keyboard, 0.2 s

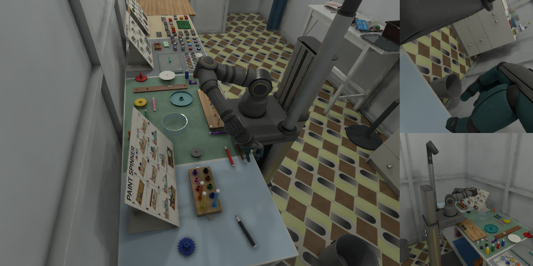R 269 746 533, 6 96 -27, 97 0 24, 16, tips 12 19 104, 13 60 106, 6 36 62. Base. Camera 858, 4 74 67, 100 -5 0

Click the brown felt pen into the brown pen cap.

> s1 B 0 -22 0.0
